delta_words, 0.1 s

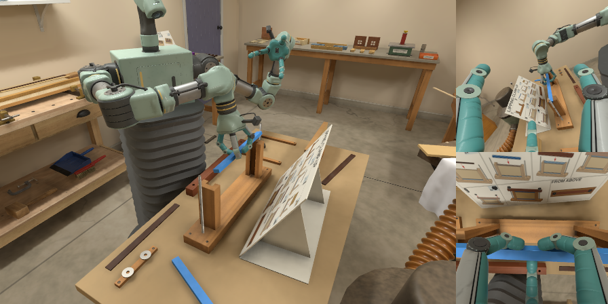R 35 459 773, 24 97 -10, -84 16 -52, 26, tips 0 -22 132, 17 9 131, -20 11 133. L 167 223 1110, -36 7 -93, -93 1 36, 142, tips 0 82 147, 71 -41 147, -71 -41 147. Base. Camera 651, 0 50 87, 100 0 0

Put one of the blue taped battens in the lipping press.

R left 3 up 1 near 5 tipnear 1 close 15t500501499i498501499m504497498 L right 0 B500500500
